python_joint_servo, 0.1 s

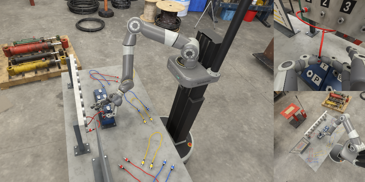R joints 36 70 26 115 -22 -47 72, 666 32 935, 73 37 -57, 48 -88 5, 7, tips 0 -17 158, 30 94 177, 0 14 162, -30 95 177. Torso joints 969. Base. Camera 836 868 1989, -32 -65 -69, -93 37 8
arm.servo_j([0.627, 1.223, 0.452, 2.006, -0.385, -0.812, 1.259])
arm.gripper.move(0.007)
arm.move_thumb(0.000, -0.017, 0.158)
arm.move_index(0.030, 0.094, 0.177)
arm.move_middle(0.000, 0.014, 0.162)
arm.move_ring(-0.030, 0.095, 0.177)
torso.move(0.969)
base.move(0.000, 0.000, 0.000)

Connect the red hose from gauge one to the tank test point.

arm.servo_j([0.627, 1.220, 0.453, 2.010, -0.381, -0.810, 1.258])
arm.gripper.move(0.009)
arm.move_thumb(0.000, -0.019, 0.158)
arm.move_middle(0.000, 0.016, 0.162)
arm.move_ring(-0.030, 0.094, 0.177)
